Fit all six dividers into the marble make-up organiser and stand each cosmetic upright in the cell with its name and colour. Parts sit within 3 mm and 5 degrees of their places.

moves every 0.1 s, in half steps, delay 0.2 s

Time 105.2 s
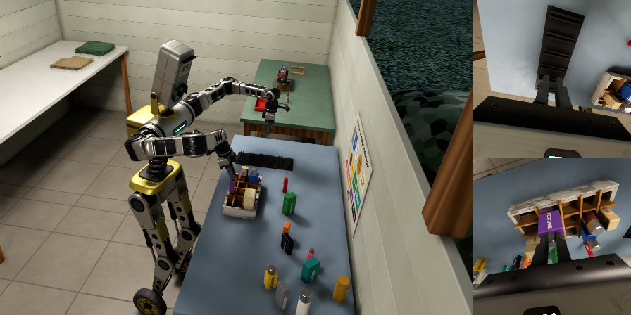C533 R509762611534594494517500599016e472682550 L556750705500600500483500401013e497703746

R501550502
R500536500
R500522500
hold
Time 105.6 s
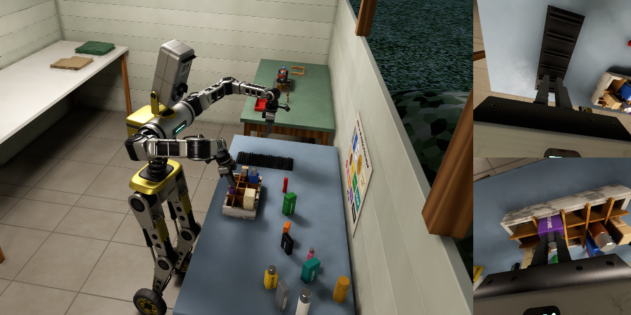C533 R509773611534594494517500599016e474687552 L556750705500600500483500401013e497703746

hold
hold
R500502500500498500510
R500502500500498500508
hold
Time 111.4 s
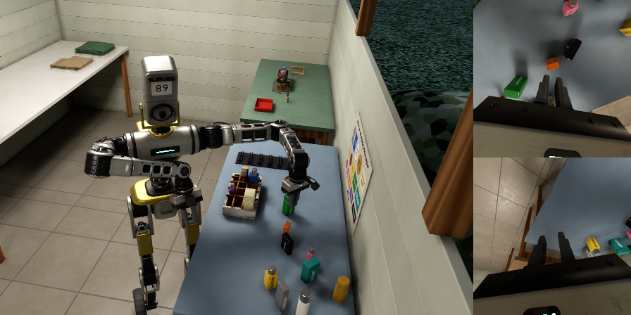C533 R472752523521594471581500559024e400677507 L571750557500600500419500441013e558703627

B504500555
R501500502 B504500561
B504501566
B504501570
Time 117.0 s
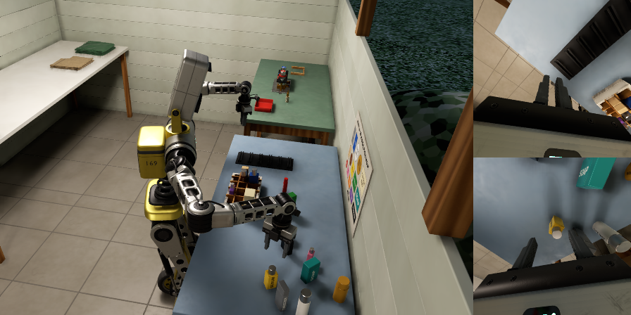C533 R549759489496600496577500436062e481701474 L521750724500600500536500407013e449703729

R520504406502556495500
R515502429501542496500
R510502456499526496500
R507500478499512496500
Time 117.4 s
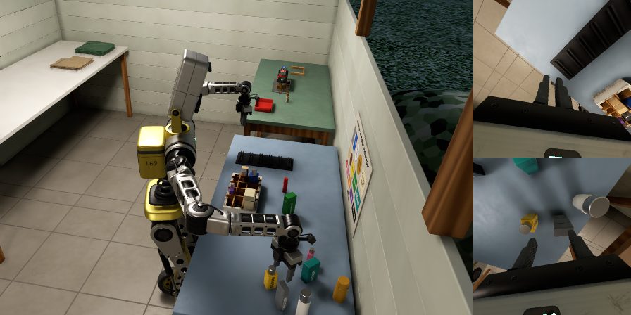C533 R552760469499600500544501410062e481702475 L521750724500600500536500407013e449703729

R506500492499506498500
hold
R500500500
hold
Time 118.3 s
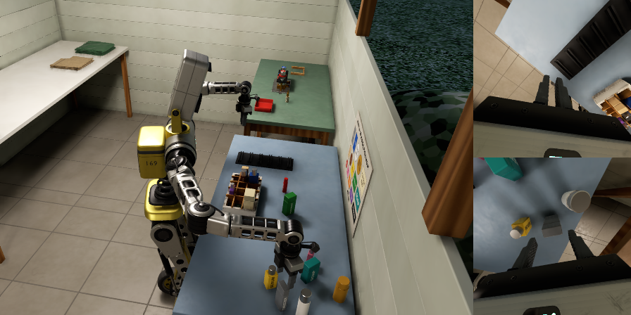C533 R553761466500600500539500408062e482702475 L521750724500600500536500407013e449703729

R497546499500498500500
R497542499
R500528500
R500514500
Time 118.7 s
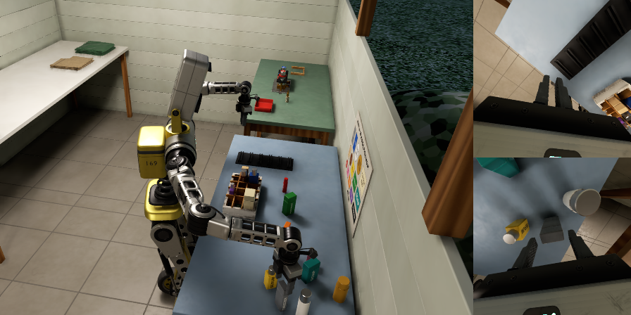C533 R553769466500600500540500408062e482703475 L521750724500600500536500407013e449703729

hold
hold
R500498500500500500470
hold
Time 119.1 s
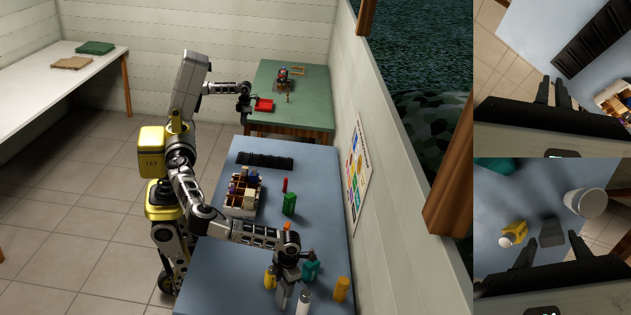C533 R553771466500600500540500408062e483704475 L521750724500600500536500407013e449703729

hold
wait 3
R500484500
R499464503
R499432515500496500500
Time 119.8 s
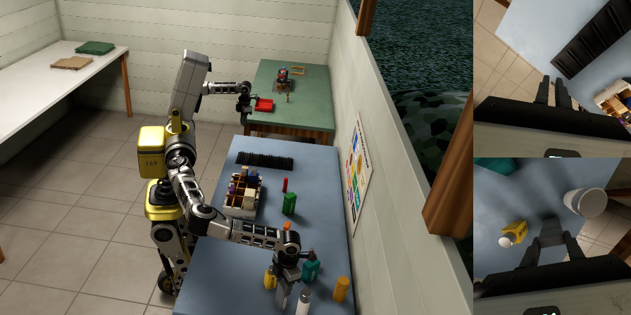C533 R553771466500600500540500408045e482703475 L521750724500600500536500407013e449703729

R498408530500494500500
R497396546500494500500
R494402557500492500500e501478502
R492430581501486502500e503480503
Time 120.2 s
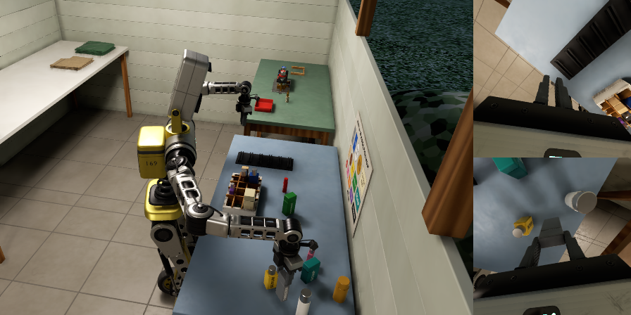C533 R553755470500600500542500409045e480701474 L521750724500600500536500407013e449703729

R491462603501482502500e508488504
R490482616500482500500e510488505
R488490623500480500500
R489492627502480499500
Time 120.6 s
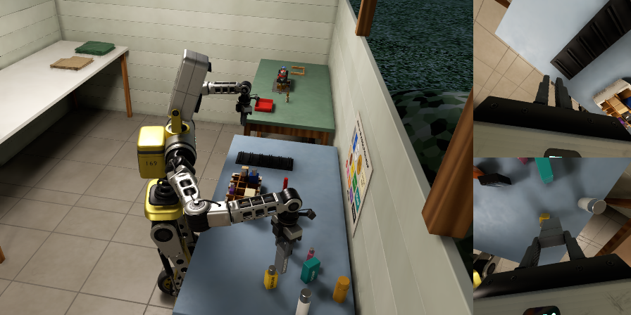C533 R551741489500600499552499415045e481698475 L521750724500600500536500407013e449703729

R489494627503480501500
R489492627503480501500
R487492627500480500500e550462533
R487492627500480500500e555456542
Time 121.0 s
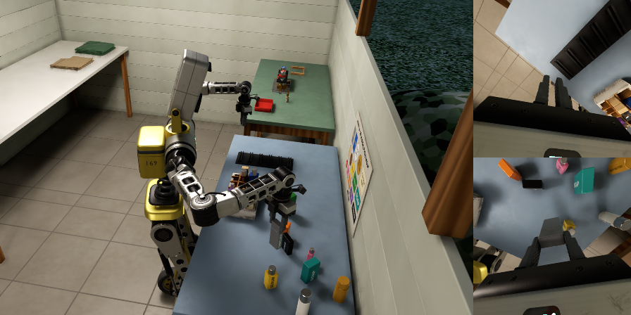C533 R548740517500600499564500424045e489693479 L521750724500600500536500407013e449703729

R489492627502480499500
R489492627503480501500
R489492627503478501500
R489492627502478499500e561464578
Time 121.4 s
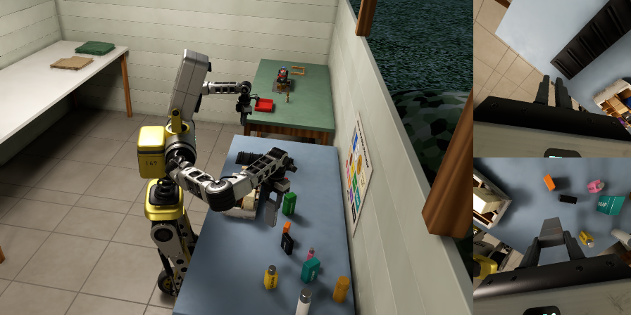C533 R545738544500600499575499434045e502684490 L521750724500600500536500407013e449703729

R489492625502480499500e558466586
R490490624502480499500e554472593
R491492626502480499500e550478601
R489492627500480500500e543482606
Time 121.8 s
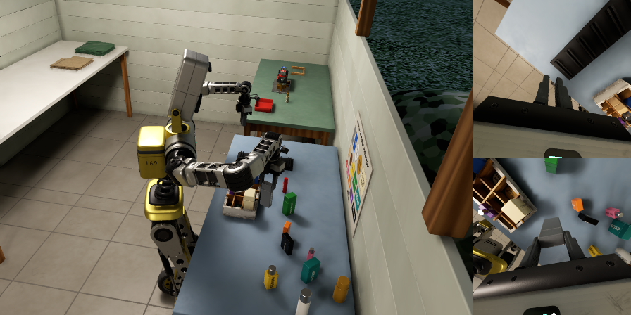C533 R542736572500600500585500447045e515677509 L521750724500600500536500407013e449703729

R487492625500480500500e536488610
R489492625502480499500e526492612
R489490625502480499500
R489492625502480499500
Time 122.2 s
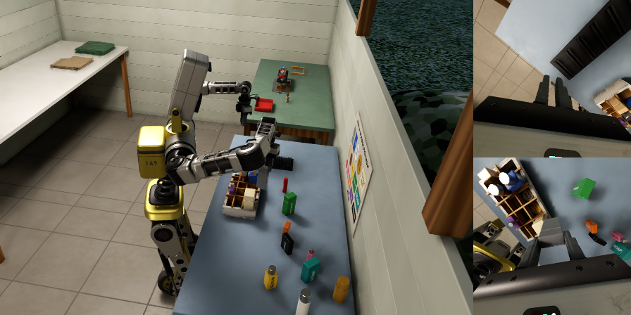C533 R540734599500600499592500461045e523674533 L521750724500600500536500407013e449703729

R490492624502480499500
R490496618502480499500
R491498607500482500500
R494498579500488500500
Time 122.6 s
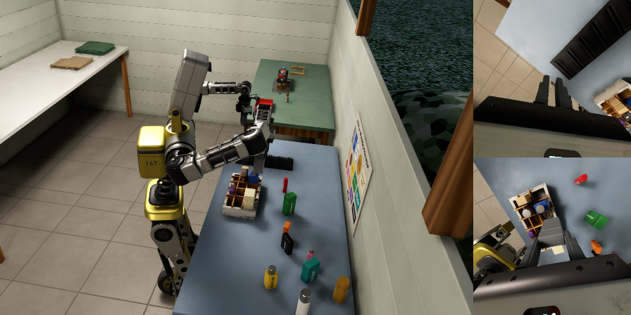C533 R537732627500600500597500475045e523676559 L521750724500600500536500407013e449703729

R498498547501492497500
R502500523
R501500510500498500500
hold
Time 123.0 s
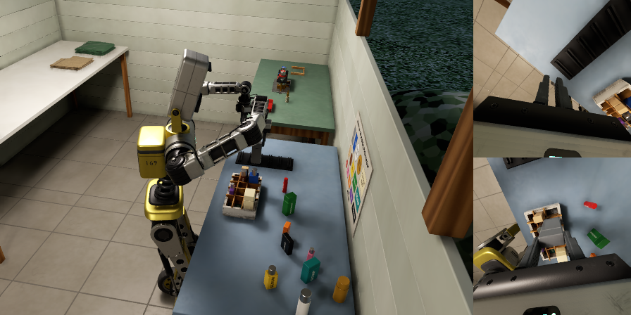C533 R536732642500600500599500484045e520678572 L521750724500600500536500407013e449703729

hold
hold
hold
hold
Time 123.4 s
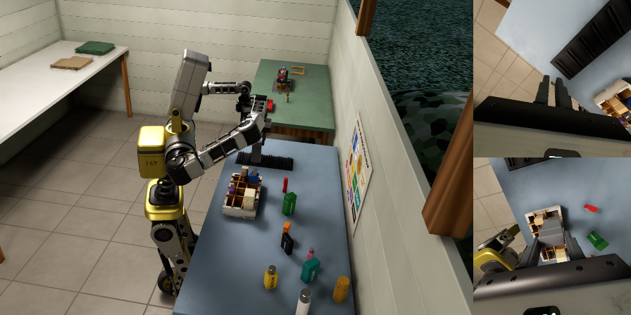C533 R536732643500600500599500484045e520679572 L521750724500600500536500407013e449703729

R501514497
R501532496502500499500
R501562496
R501586497
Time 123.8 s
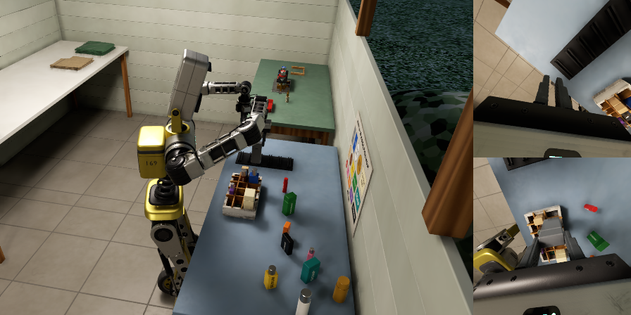C533 R536736642500600500599500484045e521680571 L521750724500600500536500407013e449703729

R500596500
R499590503e509538507
R498580501e505530509
R500568500e505530507
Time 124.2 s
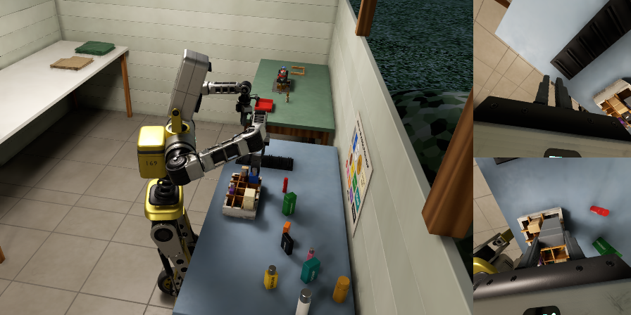C533 R536755642500600500599500484045e524689572 L521750724500600500536500407013e449703729

R500548500
R500530500
R500514500
hold
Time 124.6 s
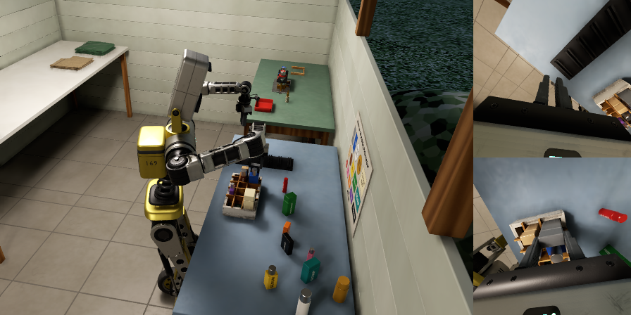C533 R536767642500600500599500484045e525694573 L521750724500600500536500407013e449703729

hold
R500500500
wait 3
R500500500500500500510
R500502500500500500507
R500504500
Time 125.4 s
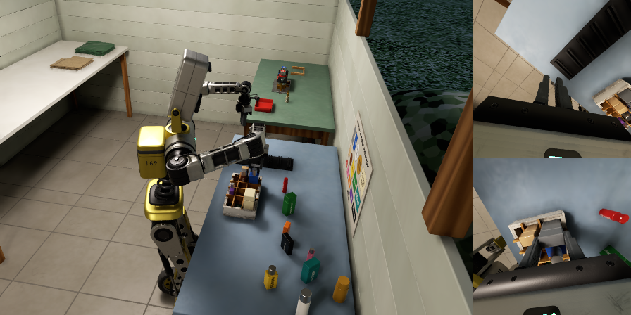C533 R536767642500600500599500484045e525694573 L521750724500600500536500407013e449703729

R500502500
R500498500
R500486500
R499474498
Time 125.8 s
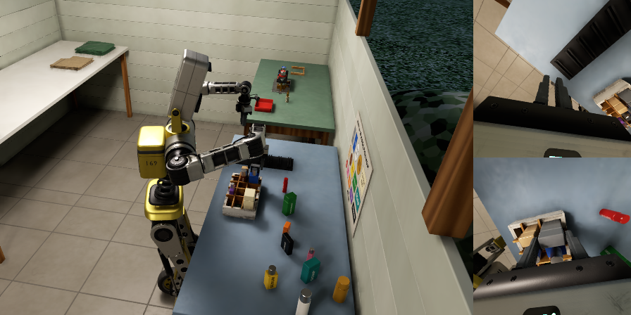C533 R536767642500600500599500484052e525694573 L521750724500600500536500407013e449703729

R504452492
R509432482500496500481
R520438455500486500500
R531462424498476501500
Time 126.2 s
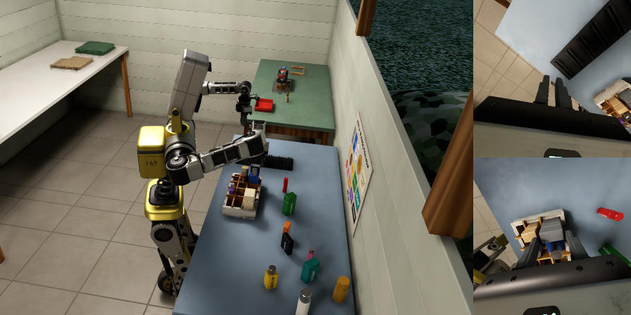C533 R536759641500600500599500485051e525689570 L521750724500600500536500407013e449703729

R542486401498472501500
R545504391500470500500
R546514389501468502500
R546516389498466501500
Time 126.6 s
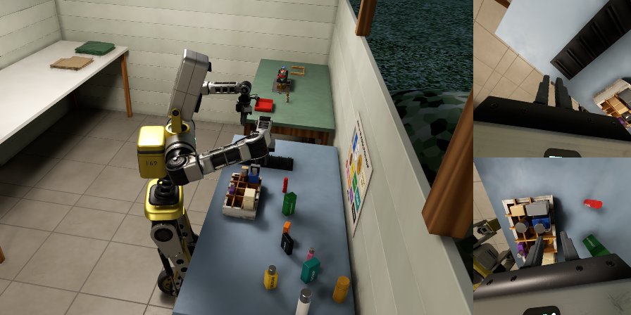C533 R544752623501600500600499503033e528686551 L521750724500600500536500407013e449703729

R546516389498466501500e496510410
R546516389500468500500e491512412
R546516389500468500500e486514416
R546516389498466501500e482516424
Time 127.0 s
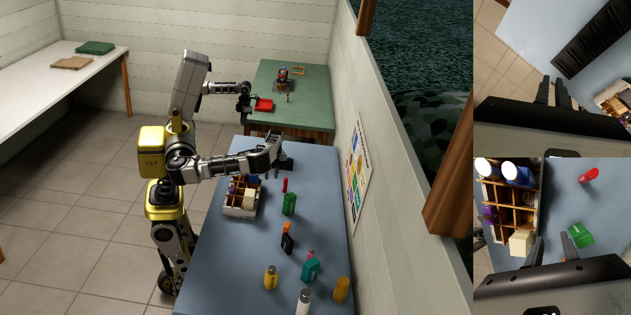C533 R554755599500600500596500528033e528689530 L521750724500600500536500407013e449703729

R547514391498466501500e481518433
R547516391500468500500e478518436
R547518391500468500500e476516443
R546516389500466500500
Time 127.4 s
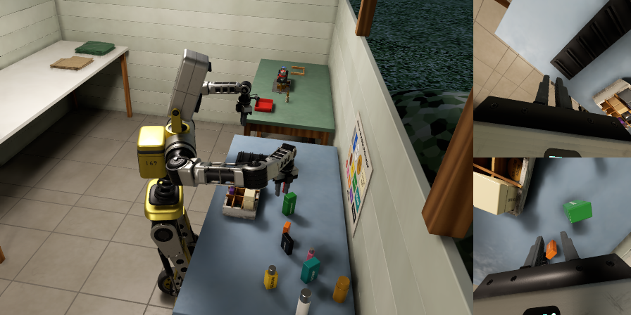C533 R564759575500600500586500551033e523693514 L521750724500600500536500407013e449703729

R547516391499466498500
R547516391499466498500
R547516391498466501500
R547516391498468501500
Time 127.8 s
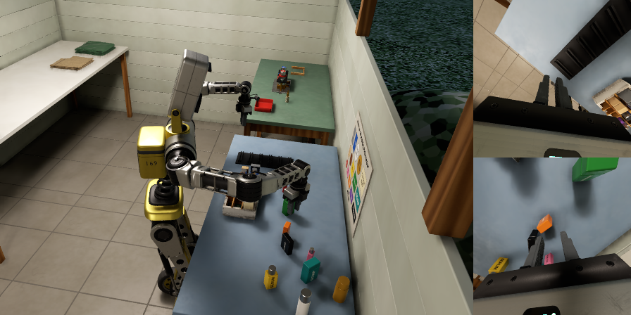C533 R574763550500600501571500570033e519697504 L521750724500600500536500407013e449703729

R542522396500470500500
R537526406499472498500
R529524433499478498500
R520518459500486500500
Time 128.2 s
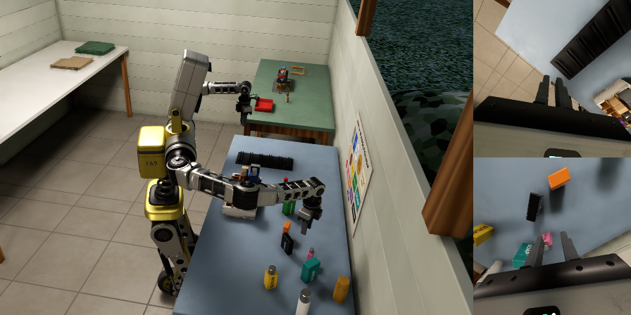C533 R584767527499600501553500585033e518702502 L521750724500600500536500407013e449703729

R510510480498492501500
R504506492
hold
hold
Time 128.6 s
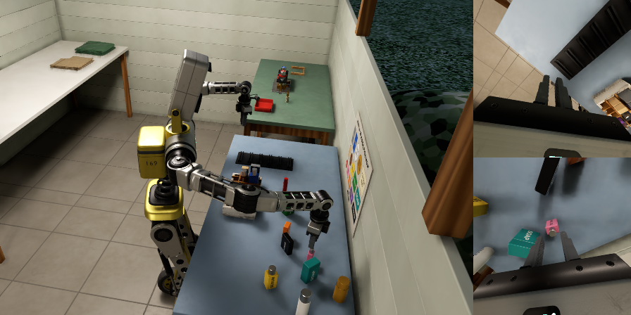C533 R588770519499600500545500589033e519704503 L521750724500600500536500407013e449703729

hold
R502508499501498497500
R502520499
R502538499500498500500
R503548501500498500500e508514510
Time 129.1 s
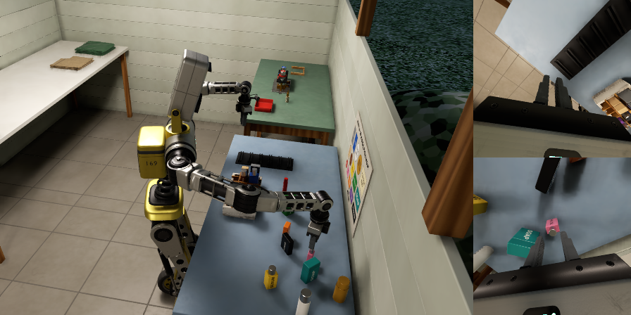C533 R588772518500600500544500590033e518705503 L521750724500600500536500407013e449703729

R503542501
R500528500
hold
hold
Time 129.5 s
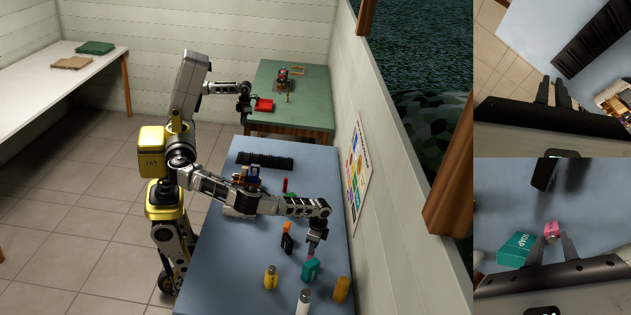C533 R588781519500600500543500590033e520708505 L521750724500600500536500407013e449703729

R500500500500500500474
hold
hold
hold
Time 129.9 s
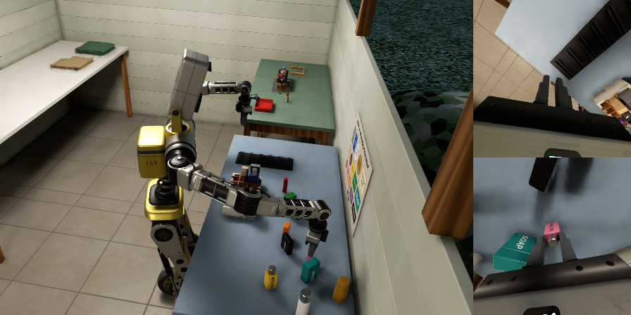C533 R588782519500600500543500590016e520708505 L521750724500600500536500407013e449703729

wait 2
R500486500
R499466503
R488440521500498500500
R473420543500496500500
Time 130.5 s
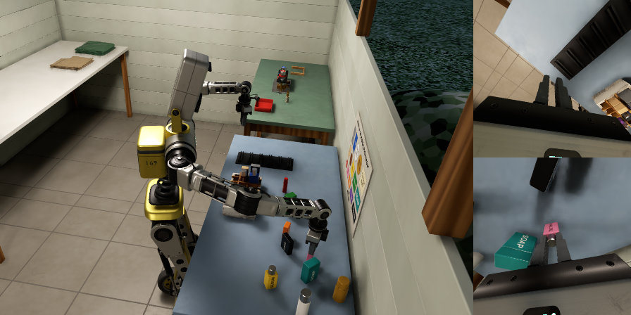C533 R588778519500600500543500590016e519707504 L521750724500600500536500407013e449703729

R460412561500496500500
R450418577500494500500
R444442589501494502500
R439466598501494502500
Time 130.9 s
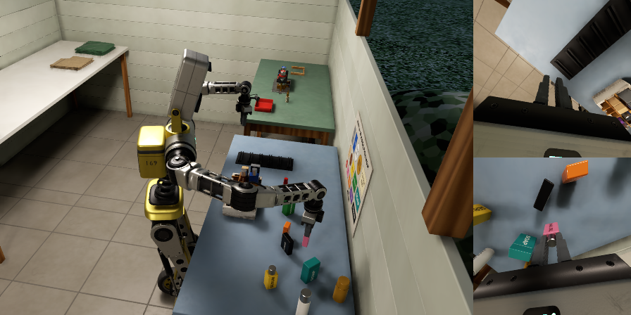C533 R580761531501600500540499592016e515698499 L521750724500600500536500407013e449703729

R434478602501492502500e504476511
R432480602501492502500
R433482604501494502500
R435482605500494500500
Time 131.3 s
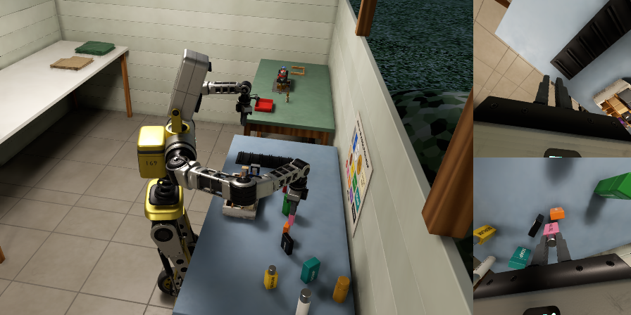C533 R566754553501600500535500594016e516692501 L521750724500600500536500407013e449703729

R434482603500492500500
R434482602501492502500e525478553
R434480603503492501500e523472560
R434482603503492501500
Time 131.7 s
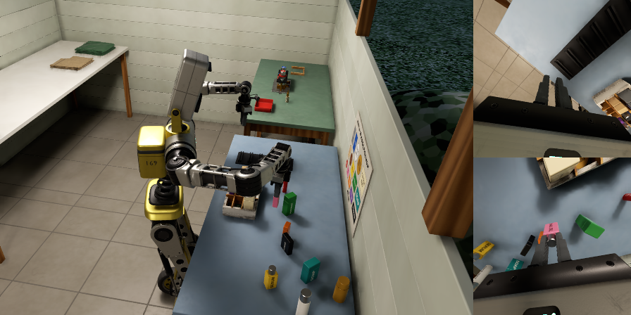C533 R551750576500600500530500595016e521688511 L521750724500600500536500407013e449703729

R434486603500492500500
R434488603500492500500
R434494603501492502500
R434498603501494502500
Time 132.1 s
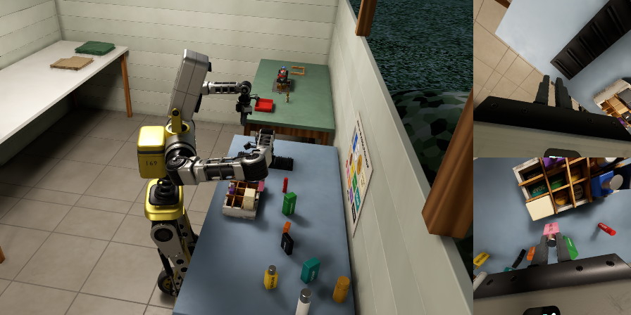C533 R537747598500600500524500597016e526684528 L521750724500600500536500407013e449703729

R434500603502494499500e505490600
R434498602502492499500e497490601
R438498596500492500500e490492599
R446500587500494500500e485496590
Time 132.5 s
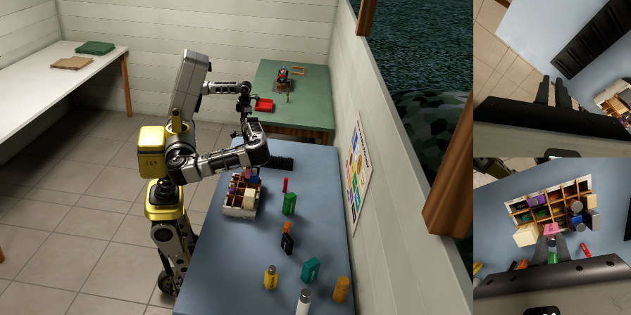C533 R522747621500600500519500598016e527682550 L521750724500600500536500407013e449703729

R459500565503496501500
R473500539
R488500519502498499500
R496500508
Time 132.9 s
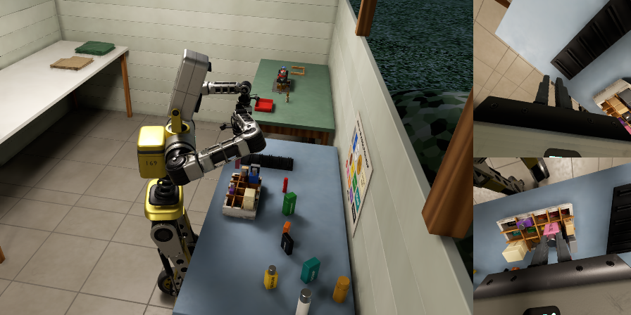C533 R513747635500600500516500599016e524682565 L521750724500600500536500407013e449703729

hold
hold
R500500500
hold
hold
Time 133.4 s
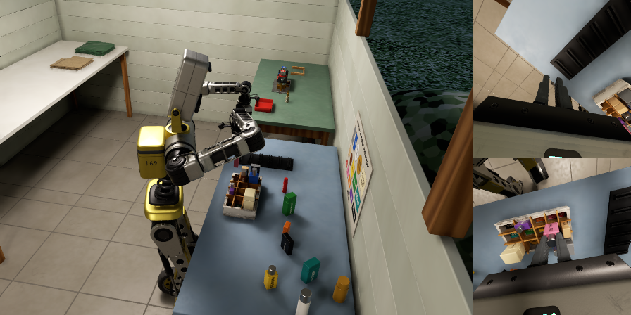C533 R512747637500600501515499599016e524682566 L521750724500600500536500407013e449703729

R500512500498500501500
R502528499
R502554499
R500576500
R498584501
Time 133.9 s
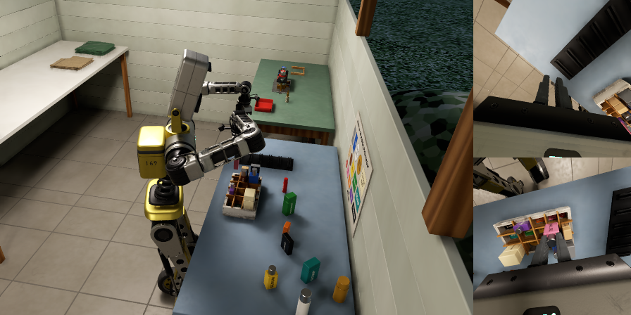C533 R512753637500600500515500599016e525685567 L521750724500600500536500407013e449703729

R500580500
R500570500
R500560500
R500544500
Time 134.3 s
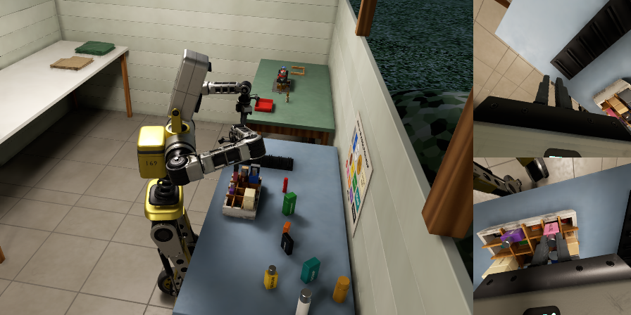C533 R512771637500600500515500599016e526694569 L521750724500600500536500407013e449703729

R500528500
hold
R500502500
hold
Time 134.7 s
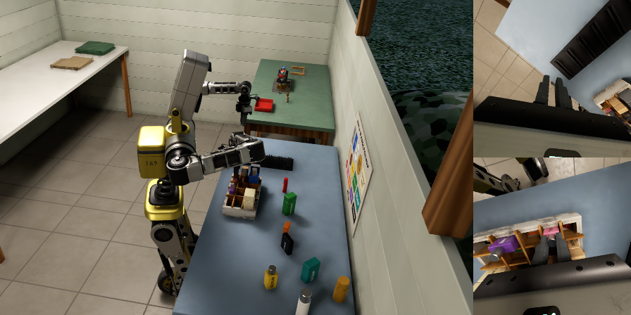C533 R512777637500600500515500599016e526697570 L521750724500600500536500407013e449703729

hold
R500500500500500500510
R500500500500500500508
hold
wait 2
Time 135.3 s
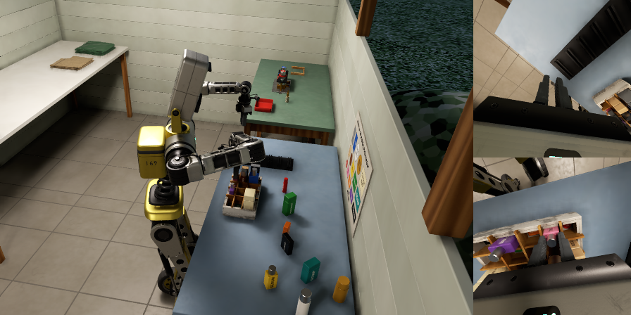C533 R512777637500600500515500599024e526697570 L521750724500600500536500407013e449703729

hold
R502492499
R502478499
R506454500501506502500
R515428499499512504500
R534420499500526506512e500460475
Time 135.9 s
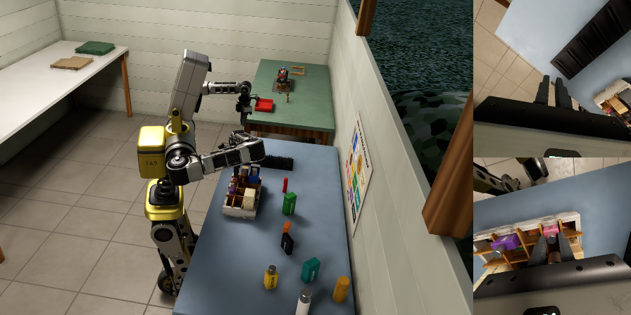C533 R513772636499600500517500599024e526695569 L521750724500600500536500407013e449703729

R556434495503542508500
R573456496506554511500
R582474497507562513500
R584488498507564513500
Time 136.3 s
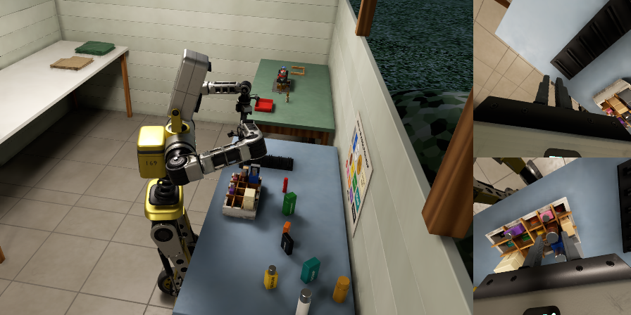C533 R524758636494600503544500590036e527689563 L521750724500600500536500407013e449703729

R584496498508562510500
R586506498512562509500
R588516497513564506500
R588526497512564504500
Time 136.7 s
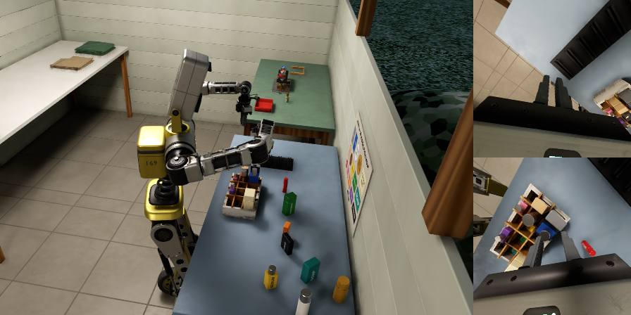C533 R543756636489598514581501559036e529693559 L521750724500600500536500407013e449703729

R589532499512562504500
R588536497513562502500
R584536498513560500500
R571530498511550500500
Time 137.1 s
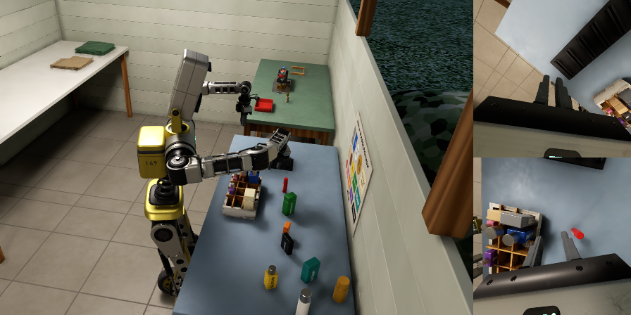C533 R562763635495596527599501514036e530700557 L521750724500600500536500407013e449703729

R551520499508536499500
R532512500506522498500
R515506499
R506502500501504497500
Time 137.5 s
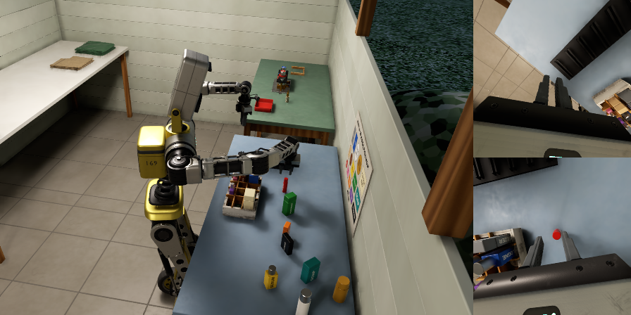C533 R574768634504594533599501485036e530704558 L521750724500600500536500407013e449703729

hold
R500500500500500500500
hold
hold
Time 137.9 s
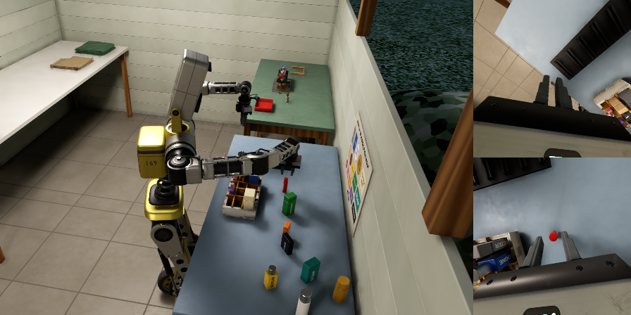C533 R575768634506594534599500483036e530704558 L521750724500600500536500407013e449703729

R498508501
R498520501
R498538501
R500548500500498500500
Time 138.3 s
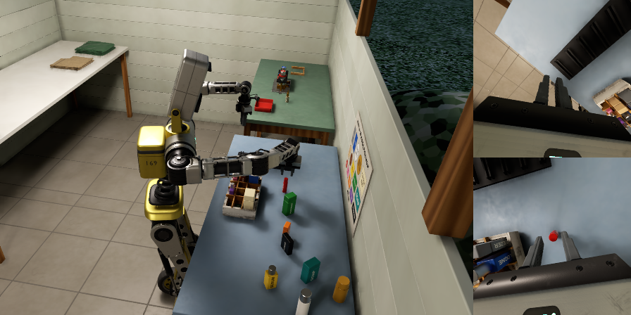C533 R575770635505594534599500483036e530705558 L521750724500600500536500407013e449703729

R500542500
R500528500
R500514500
hold
